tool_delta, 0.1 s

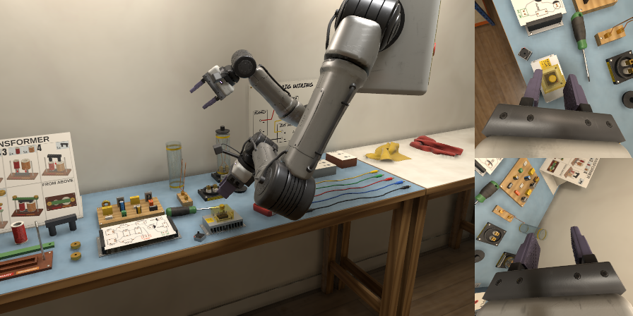R -122 190 1164, -81 59 3, -59 -81 5, 53. L -47 448 1020, -64 76 6, 9 0 100, 38. Base. Camera 1398, -1 32 95, 100 2 0

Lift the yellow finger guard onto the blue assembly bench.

R506466500530494506500 L500500500 B500500500
